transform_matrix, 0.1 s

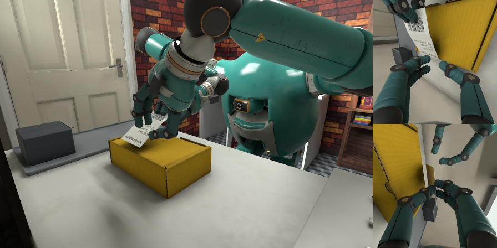R 567 -12 128, 98 0 -21, 21 0 98, 0, tips 0 -6 145, 12 6 146, -12 7 146. L 655 50 129, 0 -64 -77, -1 77 -64, 16, tips 0 17 145, 12 -16 147, -12 -16 146. Base. Camera 882 371 252, -69 -66 -30, -69 72 -2
right matrix: -0.003 0.208 0.978 0.567 1.000 0.001 0.003 -0.012 0.000 0.978 -0.208 0.128; gripper: 0.000; thumb: 0.000 -0.006 0.145; index: 0.012 0.006 0.146; middle: -0.012 0.007 0.146
left matrix: -1.000 -0.013 0.003 0.655 -0.011 0.771 -0.636 0.050 0.006 -0.636 -0.771 0.129; gripper: 0.016; thumb: 0.000 0.017 0.145; index: 0.012 -0.016 0.147; middle: -0.012 -0.016 0.146
base: 0.000 0.000 0.000

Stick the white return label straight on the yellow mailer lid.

right matrix: -0.003 0.262 0.965 0.564 1.000 0.001 0.003 -0.012 0.000 0.965 -0.262 0.122; thumb: 0.000 0.003 0.141; index: 0.012 -0.004 0.141; middle: -0.012 -0.002 0.142
left matrix: -1.000 -0.013 0.002 0.654 -0.011 0.771 -0.636 0.032 0.006 -0.636 -0.771 0.124; index: 0.012 -0.016 0.146; middle: -0.012 -0.016 0.147
